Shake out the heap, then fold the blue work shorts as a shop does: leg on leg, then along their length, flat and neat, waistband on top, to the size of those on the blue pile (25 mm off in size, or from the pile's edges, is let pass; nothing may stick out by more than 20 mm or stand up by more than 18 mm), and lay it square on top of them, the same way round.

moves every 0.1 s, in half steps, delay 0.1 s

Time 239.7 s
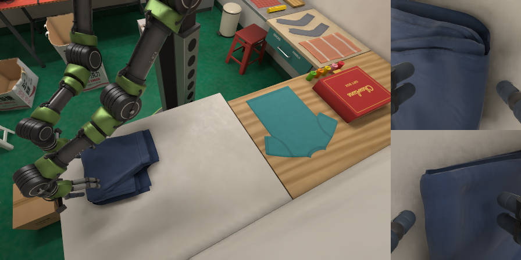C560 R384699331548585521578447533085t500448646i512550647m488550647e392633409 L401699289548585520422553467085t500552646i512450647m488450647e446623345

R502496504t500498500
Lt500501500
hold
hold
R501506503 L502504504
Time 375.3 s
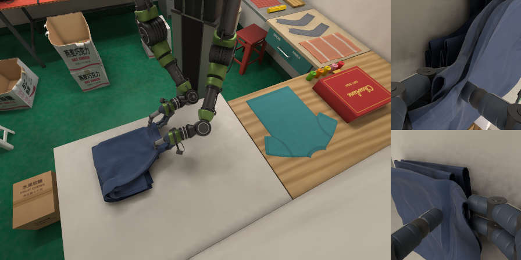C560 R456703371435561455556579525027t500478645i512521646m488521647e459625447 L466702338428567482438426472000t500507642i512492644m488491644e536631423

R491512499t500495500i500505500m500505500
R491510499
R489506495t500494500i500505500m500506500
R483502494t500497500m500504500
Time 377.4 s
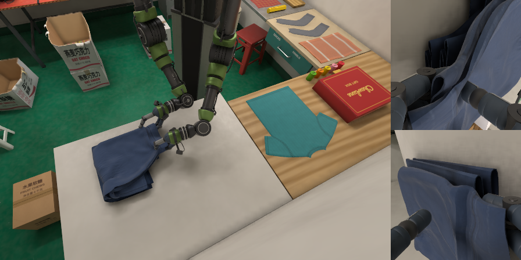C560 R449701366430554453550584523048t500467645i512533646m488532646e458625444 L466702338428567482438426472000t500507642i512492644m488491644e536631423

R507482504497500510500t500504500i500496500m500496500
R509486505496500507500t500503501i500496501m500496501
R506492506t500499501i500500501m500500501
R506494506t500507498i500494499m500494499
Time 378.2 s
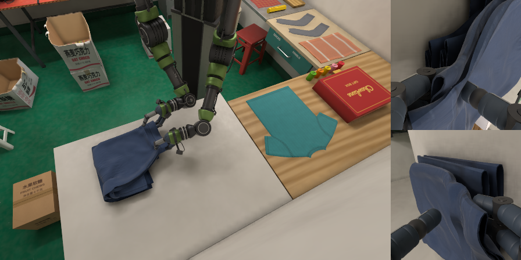C560 R451699367429551452547586521029t500477645i512524646m488523647e460625444 L466702338428567482438426472000t500507642i512492644m488491644e536631423

R501506503505500489500t500505500i500495500m500495500
R501506503506500487500t500505500i500495500m500495500
R500506504508500484500t500505500i500495500m500495500
R501504503508500484500t500505500i500495500m500495500
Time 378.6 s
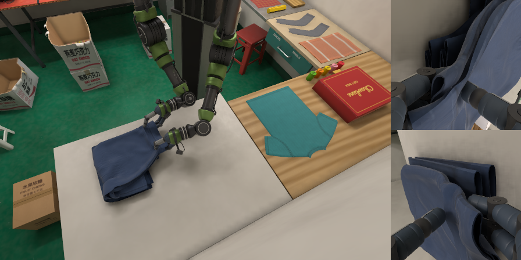C560 R451700367433558454553581524018t500483646i512519647m488518647e456626448 L466702338428567482438426472000t500507642i512492644m488491644e536631423

R501504503506500483500t500504500i500495500m500495500
R502502501505500484500i500495500m500495500
R501502503505500489500t500506498i500496499m500495499
Rt500511496i500492497m500491497
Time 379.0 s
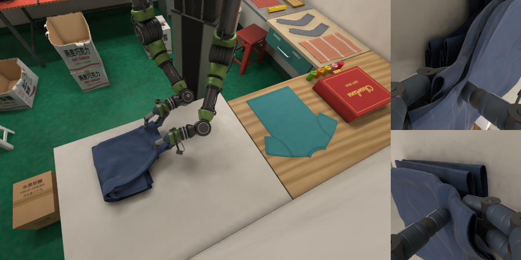C560 R452701367438566457560575527009t500487645i512513647m488513647e453628451 L466702338428567482438426472000t500507642i512492644m488491644e536631423

Rt500512495i500492497m500491496
Rt500511495i500491497m500491496
Rt500519490i500485494m500485493
Rt500525485i500480490m500479490
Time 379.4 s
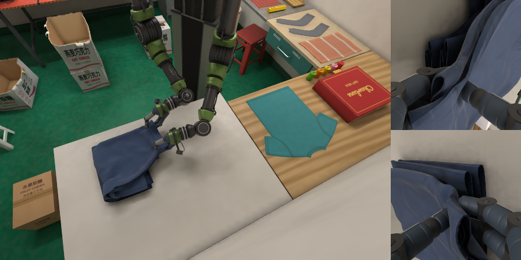C560 R452701367439566457561574528000t500492643i512509645m488510645e452628451 L466702338428567482438426472000t500507642i512492644m488491644e536631423

Rt500525484
Ri500480490
Rm500479490
Rt500524485
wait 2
R499490502 L499492502501500498500
R497482501501500498500 L497484501
R497470501 L497472498
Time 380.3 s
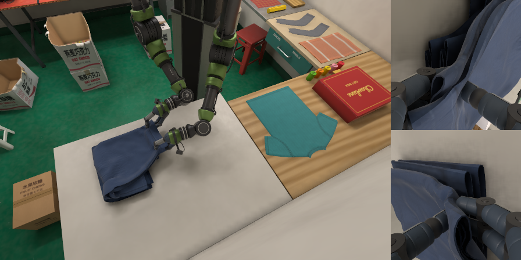C560 R452700367439566457561574528000t500493643i512509645m488509645e452628452 L466702338428567483438427472000t500507642i512492644m488491644e536631423

R496462500500500496500 L495464497501500498500
R496454500501500494500 L495456497502500497500
R494448499501500494500 L492452498
R491444495501500494500 L490448497500498496500
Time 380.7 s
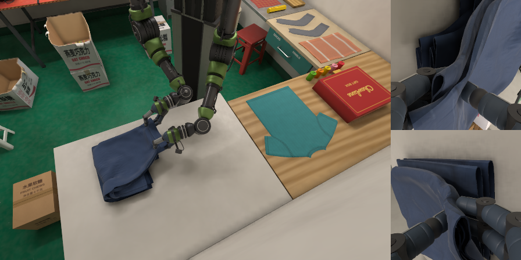C560 R451694367441569458563572529000t500493643i512509645m488509645e448629457 L465696337429569483437428471000t500506642i512492644m488491644e537630426

R487442494 L487446494500498496500
R484442492502500497500 L485444491
R481442493 L482444491501498498500
R482442491501500498500 L480442490501496498500
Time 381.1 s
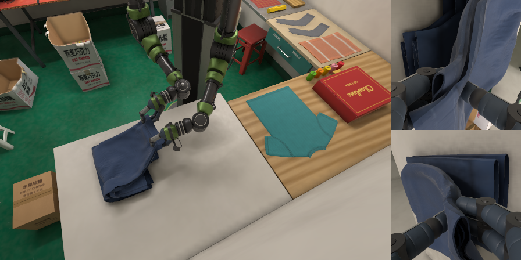C560 R449685365443571459565570530000t500493643i512509645m488509645e445630460 L463687336431571483435430470000t500506642i512492644m488491644e538630427

R482442491 L480442490501496498500
R482440491499500497500 L480442490501496498500
R482440491 L480444490501498498500
R482442491499500497500 L480444490501498498500
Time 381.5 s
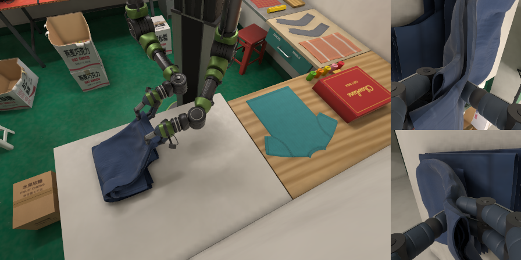C560 R446675363444572459566569530000t500493643i512509645m488509645e442630462 L459678334432572482435431468000t500506642i512492644m488491644e538630428

R480442490501500498500 L480444490502498497500
R480442490501500498500 L480442490502496497500
R482442491501500498500 L482442491
R481442493 L482442491499496497500
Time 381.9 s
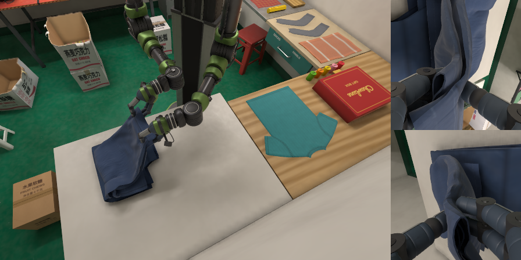C560 R443666361445573460567568531000t500493643i512509645m488509645e441631463 L456669332434573482434432466000t500506642i512492644m488491644e538630426

R482442491501500498500 L480444490
R482442491 L480444490501496498500
R480442490 L480444490501496498500
R480442490498500499500 L480442490
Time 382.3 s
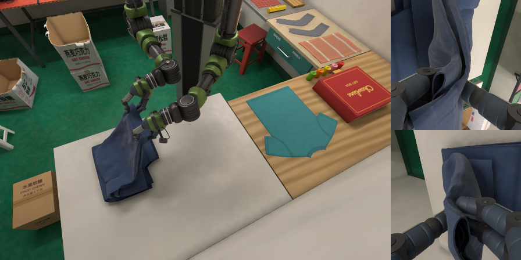C560 R440656360446574460568567531000t500493643i512509645m488509645e441631463 L453659330435574481434433465000t500506642i512492644m488491644e538631424

R479442492 L480442490500496500500
R481444493499500497500 L480442490500496500500
R481444493 L480442490501496498500
R482444491 L480444490501496498500
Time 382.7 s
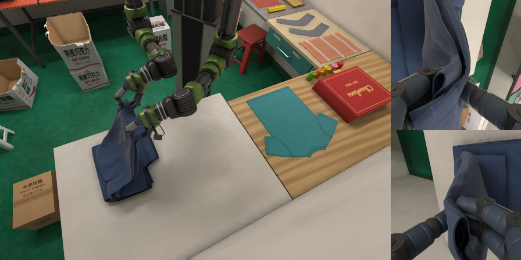C560 R436647358447575460569566531000t500493643i512509645m488509645e441630462 L449650327436574480435434463000t500506642i512492644m488491644e536631421

R480442490 L481444489501496498500
R482442491500500500500 L480442490
R482442491501500498500 L482442491499496497500
R483442494 L484442492
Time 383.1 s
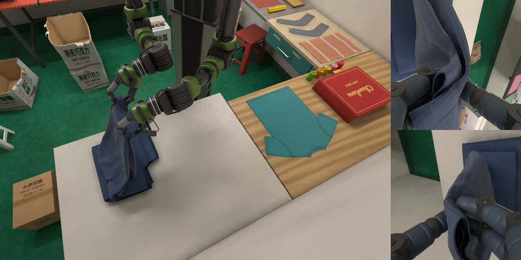C560 R433638356447575460569565531000t500493643i512509645m488509645e442630459 L446641325437575480435435461000t500506642i512492644m488491644e534631416

R485442493 L485442493501496498500
R492440498 L491440495500496500500
R498440499 L498440499
R502440501 L503438502
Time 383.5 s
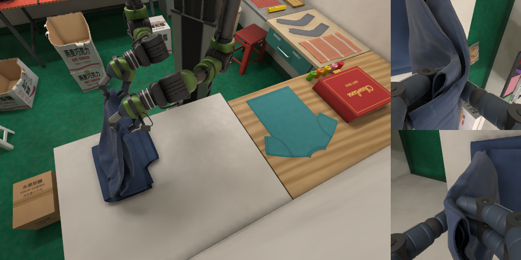C560 R431628354448576461570565532000t500493643i512509645m488509645e443630456 L444631324438576478435436460000t500506642i512492644m488491644e531631412

R503438502 L505438503500498500500
R503438502 L503438502500496500500
R504438505 L503440502
R502440504 L503440502
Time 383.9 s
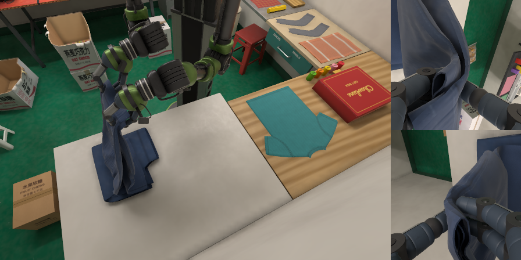C560 R431618354448576461570565532000t500493643i512509645m488509645e445629451 L445621324439576477436436459000t500506642i512492644m488491644e529630409

R503438502 L503438502500498500500
R503440502 L503438502500496500500
R505438503 L503438502
R504438505 L503438502
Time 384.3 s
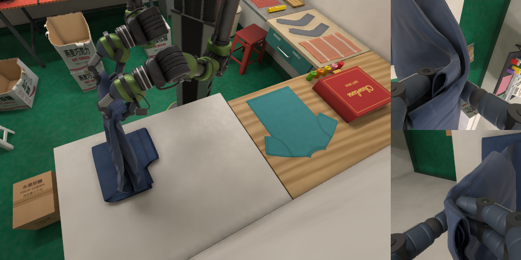C560 R432608354448576461570565532000t500493643i512509645m488509645e447627446 L445611324439576477436436457000t500506642i512492644m488491644e527630404

R504438505 L505440503500498500500
R509446505 L509446505
R512454507 L512452507498498499500
R517460510 L517458510
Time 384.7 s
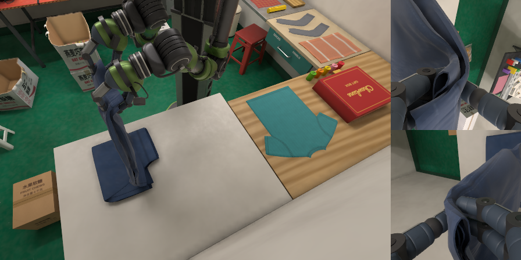C560 R433599354448576461570565532000t500493643i512509645m488509645e450625440 L446602324439576476437436457000t500506642i512492644m488491644e524629399

R518462513 L519462511
R518466513 L519466514
R516470512 L516470512
R515476509 L513476510
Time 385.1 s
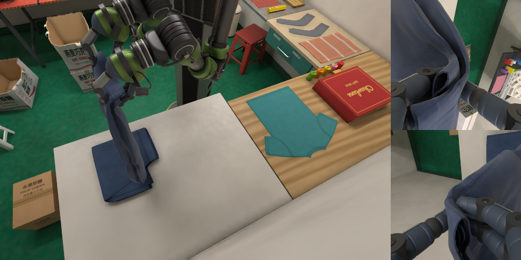C560 R436593356448576461569565532000t500493643i512509645m488509645e453624437 L449596325440576475437436457000t500506642i512492644m488491644e523628397

R511482509 L510482506
R506488506 L506488506
hold
hold
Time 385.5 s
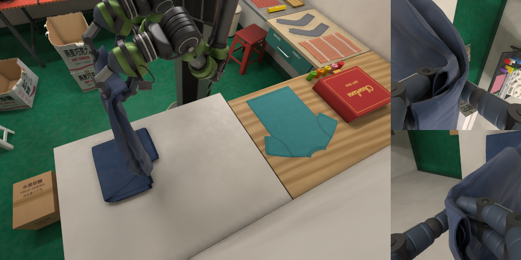C560 R437590356447575461569565532000t500493643i512509645m488509645e454623436 L451593326440576475437436457000t500506642i512492644m488491644e523628396

hold
hold
hold
hold
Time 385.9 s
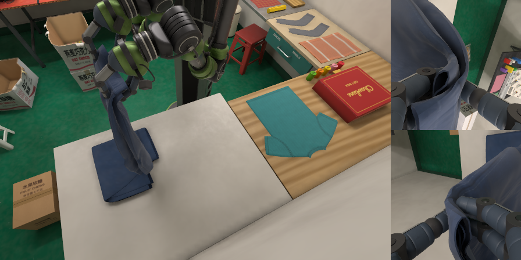C560 R437590356447576461569565532000t500493643i512509645m488509645e454623436 L451593326440576475437436457000t500506642i512492644m488491644e523628396

L502496504
hold
hold
L500498504
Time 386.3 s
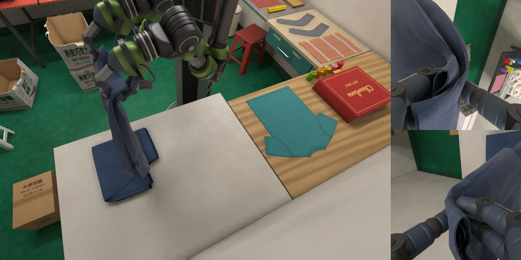C560 R437590356447576461569565532000t500493643i512509645m488509645e454623436 L451593326440576475437436457000t500506642i512492644m488491644e523628396

hold
hold
hold
hold
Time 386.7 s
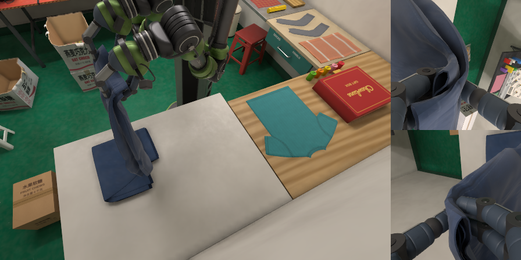C560 R437590356447576461569565532000t500493643i512509645m488509645e454623436 L451593326440576475437436457000t500506642i512492644m488491644e523628396

hold
hold
hold
hold
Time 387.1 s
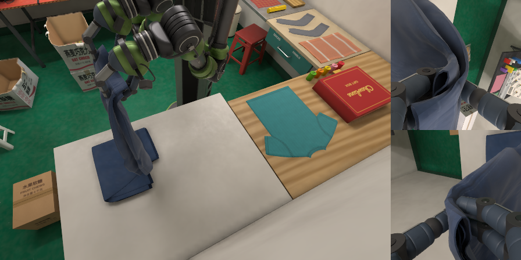C560 R437590356447576461569565532000t500493643i512509645m488509645e454623436 L451593326440576475437436457000t500506642i512492644m488491644e523628396

hold
hold
hold
hold
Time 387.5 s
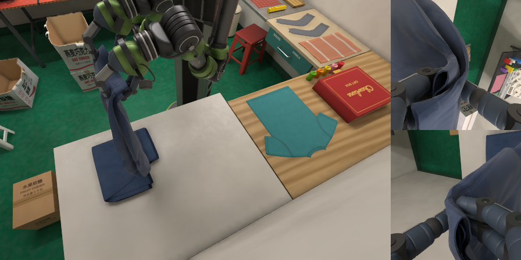C560 R437590356447576461569565532000t500493643i512509645m488509645e454623436 L451593326440576475437436457000t500506642i512492644m488491644e523628396

hold
hold
hold
hold
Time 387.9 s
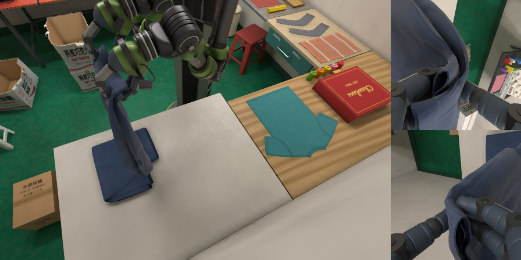C560 R437590356447576461569565532000t500493643i512509645m488509645e454623436 L451593326440576475437436457000t500506642i512492644m488491644e523628396

hold
hold
hold
hold
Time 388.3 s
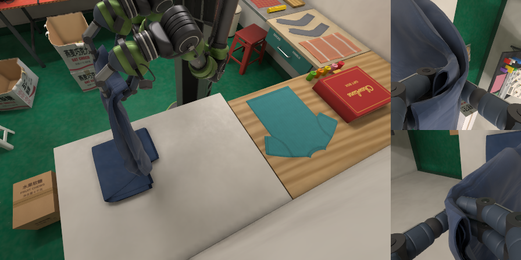C560 R437590356447576461569565532000t500493643i512509645m488509645e454623436 L451593326440576475437436457000t500506642i512492644m488491644e523628396

hold
hold
hold
hold
hold
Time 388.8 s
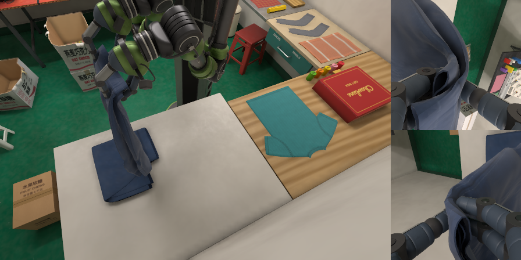C560 R437590356447576461569565532000t500493643i512509645m488509645e454623436 L451593326440576475437436457000t500506642i512492644m488491644e523628396

hold
hold
hold
R500498504501500498500 L499498502502500497500
R500498504501500494500 L499498502502502492500
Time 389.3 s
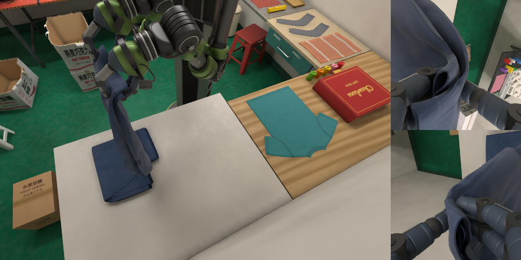C560 R437590356448576461570565532000t500493643i512509645m488509645e454623436 L451593326440576476437436457000t500506642i512492644m488491644e523628396

R498498503503500490500 L497496501506502487500
R497498501505500489500 L496498500507504481500
R496498500506500487500 L495496501509504477500
R496498502507500485500 L495498501511504474500
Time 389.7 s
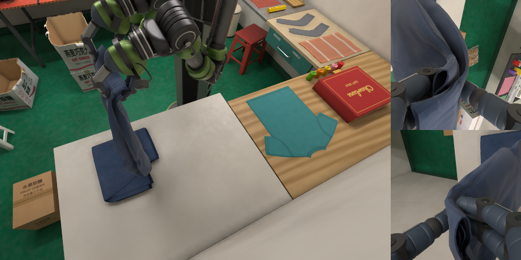C560 R437590356452580463573559533000t500493643i512509645m488509645e454622434 L451593326447582480430444456000t500506642i512491645m488491644e519626390

R496498502507500485500 L495496501512504472500
R495498504508500484500 L493496500510504471500
R496498502506500483500 L494496499510506471500
R496498502506500483500 L493498500510506471500
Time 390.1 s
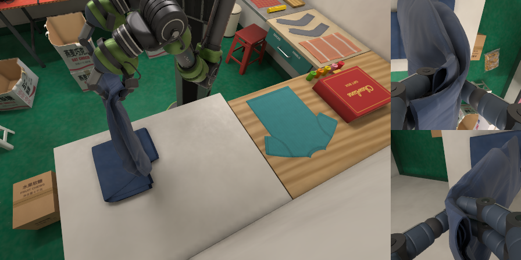C560 R437590356460585467578551536000t500494643i512509645m488509645e454620430 L450593325460591487421459454000t500506642i512491645m488491644e512621382

R495498501507500485500 L494498499512506470500
R495498501507500485500 L493498500512504470500
R496498502508500484500 L493496500510504471500
R496498502508500484500 L495498501512504472500
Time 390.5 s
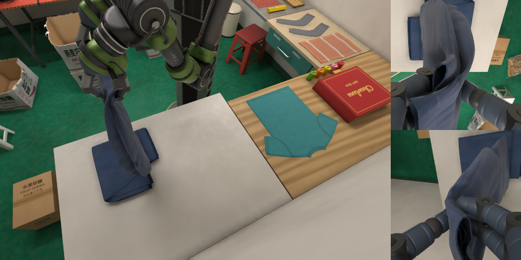C560 R436591356468590470583542538000t500494643i512509645m488509645e453618426 L449594325476597495414477454000t500506641i512491645m488491644e505616375

R496498502507500485500 L496498500511506474500
R496498502506500487500 L496498500510506476500
R496500502505500489500 L496498500508504479500
R498498503503500490500 L496498502505502484500
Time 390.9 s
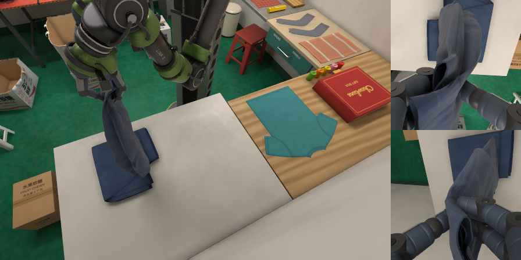C560 R436591356475593474586534539000t500494643i512509645m488509646e452617422 L449594325490600502411492456000t500506641i512491645m488491644e499611371

Rm500479489
Lm500518491
hold
L501496503500500500500
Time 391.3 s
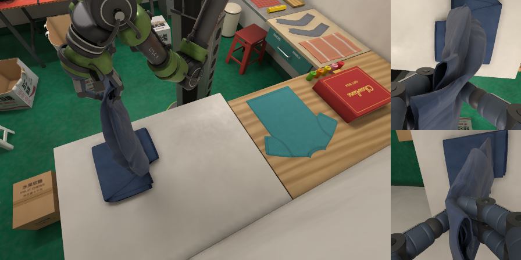C560 R435591356478594475586531539000t500494643i512509645m488510646e451616422 L448594325494600503410496456000t500506641i512491645m488491644e497610370

R501498503
hold
hold
L501498503
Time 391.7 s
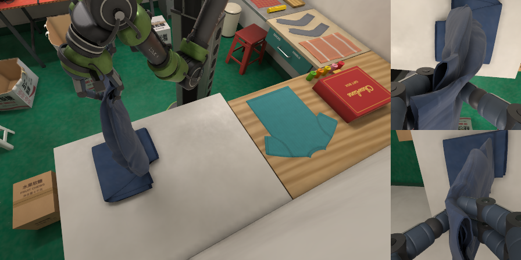C560 R436591356478594475586531539000t500494643i512509645m488509646e451616421 L448594325494600503410496456000t500506641i512491645m488491644e497610370

hold
hold
hold
hold
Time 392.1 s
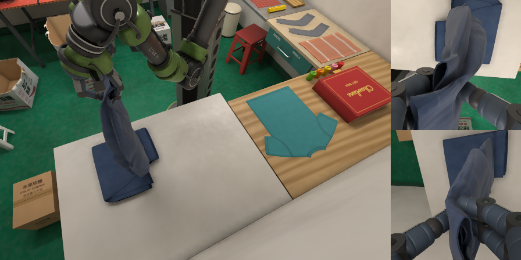C560 R436591356478594475586531539000t500494643i512509645m488509646e451616421 L448594325494600503410496456000t500506641i512491645m488491644e497610370

hold
hold
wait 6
R499502502501500498500 L499502502501500498500
R496508502 L497508501500500496500
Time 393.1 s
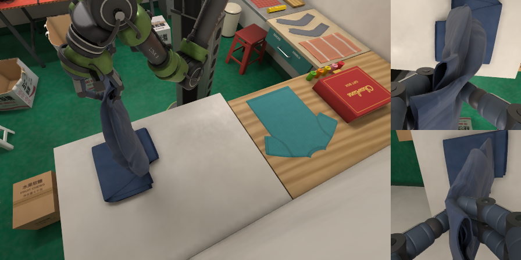C560 R436591356478594475586531539000t500494643i512509645m488509646e451616421 L448594325494600503410496456000t500506641i512491645m488491644e497610370

R495516501500500496500 L497514498501500494500
R493520500501500494500 L497520498502500492500
R492524502502500492500 L495524497503500490500
R490528501503500490500 L493528496505500489500
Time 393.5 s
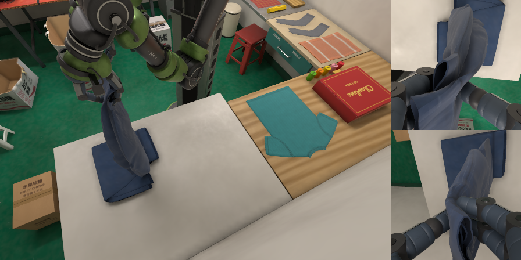C560 R435593355480595476587529540000t500494643i512509645m488510646e449617423 L448597324498600505410500456000t500506641i512491645m488491644e497610370

R488530500503500490500 L491530495506500487500
R487530499503500490500 L490528494506500487500
R480522495503500490500 L482522491505500489500
R470514491503500490500 L474514489503500490500
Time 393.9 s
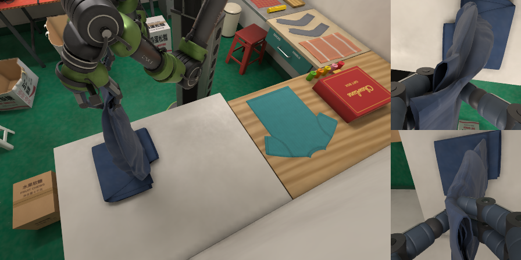C560 R433599354485596478589523540000t500494643i512509645m488510646e447618424 L446602323505600508410508456000t500506641i512491645m488491644e496609371

R463508487503500490500 L467508485503500490500
R462506486503500490500 L463506484503500490500
R462506486503500490500 L463506484502500492500
R461504488505500489500 L463506484502500492500
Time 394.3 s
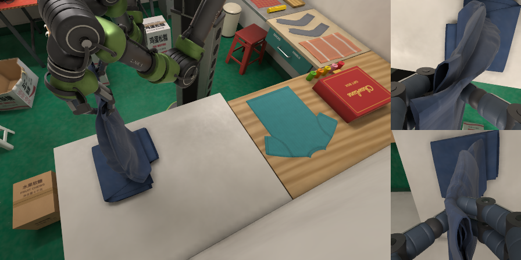C560 R427601352491598480590517541000t500494642i512509645m488510646e442618422 L441604320511599511411514457000t500506641i512491645m488491644e491606369

R461504488505500489500 L464506485502500492500
R461506488503500490500 L464506485504500493500
R461512488505500491500 L464512485503500495500
R462518489504500493500 L466518486
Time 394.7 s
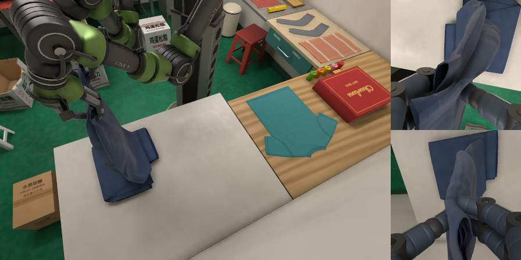C560 R421602349497598483591510541000t500494642i512509645m488510646e438616420 L435606317515598513412519457000t500505641i512491645m488491644e487601367

R465524488504500493500 L468524487
R467526489501500494500 L468528487500500500500
R467528489501500494500 L471528487
R467528492501500494500 L469528486502498501500
